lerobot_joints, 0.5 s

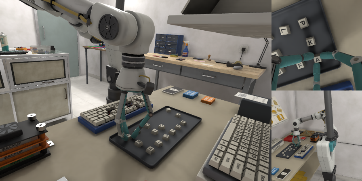R joints -41 116 29 87 -70 72 -30, 534 -454 20, 0 0 -100, -77 -63 0, 15, tips 0 -13 200, 12 7 200, -12 7 200. Torso joints 281. Base. Camera 802 -766 300, -60 73 -33, 76 65 7
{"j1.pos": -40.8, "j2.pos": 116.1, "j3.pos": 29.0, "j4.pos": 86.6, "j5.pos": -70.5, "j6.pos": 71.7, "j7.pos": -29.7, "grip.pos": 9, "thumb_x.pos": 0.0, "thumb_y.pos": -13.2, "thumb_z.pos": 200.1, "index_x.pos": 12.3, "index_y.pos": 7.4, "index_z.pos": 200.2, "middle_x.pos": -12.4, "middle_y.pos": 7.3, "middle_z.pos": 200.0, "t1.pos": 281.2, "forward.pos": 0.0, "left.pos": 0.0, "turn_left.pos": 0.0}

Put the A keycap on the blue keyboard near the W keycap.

{"j1.pos": -38.7, "j2.pos": 116.1, "j3.pos": 29.0, "j4.pos": 86.8, "j5.pos": -70.2, "j6.pos": 73.7, "j7.pos": -29.6, "grip.pos": 7, "thumb_x.pos": 0.0, "thumb_y.pos": -12.1, "thumb_z.pos": 198.8, "index_x.pos": 11.0, "index_y.pos": 6.2, "index_z.pos": 198.8, "middle_x.pos": -10.8, "middle_y.pos": 6.5, "middle_z.pos": 198.6, "t1.pos": 281.2, "forward.pos": 0.0, "left.pos": -0.1, "turn_left.pos": 0.0}
